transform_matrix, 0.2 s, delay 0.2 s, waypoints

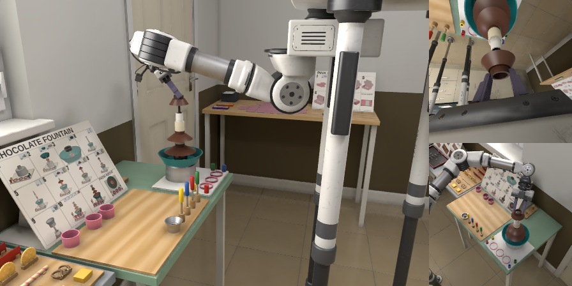R 671 -299 353, -51 -26 -82, 47 -88 0, 37. Base. Camera 176 947 562, 26 -92 -29, -96 -27 0
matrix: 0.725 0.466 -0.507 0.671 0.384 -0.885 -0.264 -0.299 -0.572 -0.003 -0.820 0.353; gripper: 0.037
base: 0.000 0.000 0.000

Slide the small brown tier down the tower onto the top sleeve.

matrix: 0.726 0.468 -0.503 0.671 0.386 -0.884 -0.265 -0.298 -0.569 -0.002 -0.822 0.350; gripper: 0.024
